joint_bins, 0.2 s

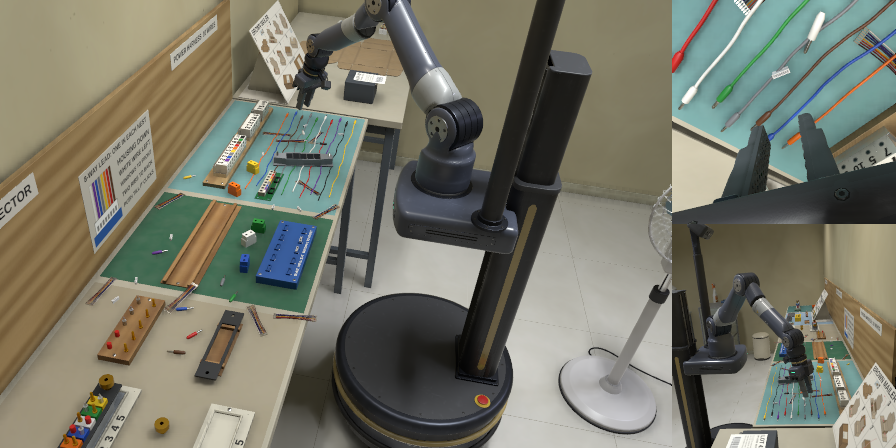R joints 42 57 65 4 43 -14, 524 -406 74, 22 -14 -96, 51 86 0, 27. Torso joints 516. Base. Camera 172 1387 922, 9 -80 -59, -98 -17 8

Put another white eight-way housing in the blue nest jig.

128 128 134 131 122 121 63 128 128 128 128
